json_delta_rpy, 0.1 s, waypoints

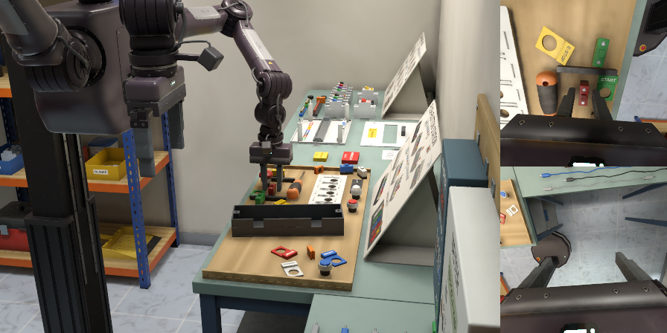R 380 -482 403, 0 0 -100, 0 -100 0, 110. L 373 283 36, 0 0 -100, -100 1 0, 29. Base. Camera 725 -1306 711, -24 91 -35, 97 24 -4

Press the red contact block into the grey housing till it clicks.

{"right": {"position": {"x": 0.3, "y": -0.6, "z": -0.1}}, "left": {"position": {"x": 0.8, "y": 0.1, "z": -0.4}, "rotation": {"roll": 0.0, "pitch": -0.3, "yaw": -0.7}, "grip": 0.00}, "base": {"forward": -0.1, "left": 0.3, "turn_left": 0.0}}
